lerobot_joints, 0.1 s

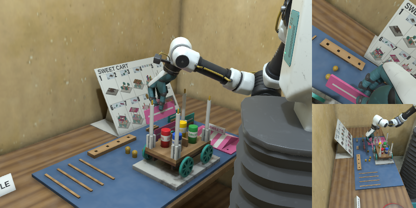R joints 2 36 116 27 -92 46, 411 -374 190, -16 22 -96, 84 -48 -25, 0, tips 15 40 125, 24 54 126, 6 54 125, -10 43 56, -22 42 51. Torso joints 448. Base. Camera 210 748 617, 18 -92 -34, -98 -20 3
{"j1.pos": 2.4, "j2.pos": 36.4, "j3.pos": 115.5, "j4.pos": 27.5, "j5.pos": -92.5, "j6.pos": 46.0, "grip.pos": 0, "thumb_x.pos": 15.4, "thumb_y.pos": 40.0, "thumb_z.pos": 124.5, "index_x.pos": 24.0, "index_y.pos": 54.0, "index_z.pos": 125.7, "middle_x.pos": 5.6, "middle_y.pos": 53.7, "middle_z.pos": 125.4, "ring_x.pos": -9.9, "ring_y.pos": 43.0, "ring_z.pos": 55.9, "little_x.pos": -21.8, "little_y.pos": 41.6, "little_z.pos": 51.2, "t1.pos": 448.1, "forward.pos": 0.0, "left.pos": 0.0, "turn_left.pos": 0.0}

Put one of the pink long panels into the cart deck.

{"j1.pos": 3.8, "j2.pos": 29.4, "j3.pos": 120.1, "j4.pos": 23.3, "j5.pos": -101.1, "j6.pos": 45.4, "grip.pos": 0, "thumb_x.pos": 18.2, "thumb_y.pos": 57.1, "thumb_z.pos": 118.2, "index_x.pos": 21.8, "index_y.pos": 45.9, "index_z.pos": 122.6, "middle_x.pos": 5.2, "middle_y.pos": 45.2, "middle_z.pos": 121.3, "ring_x.pos": -10.0, "ring_y.pos": 43.2, "ring_z.pos": 55.7, "little_x.pos": -21.1, "little_y.pos": 40.8, "little_z.pos": 51.0, "t1.pos": 448.1, "forward.pos": 0.0, "left.pos": 0.0, "turn_left.pos": 0.0}
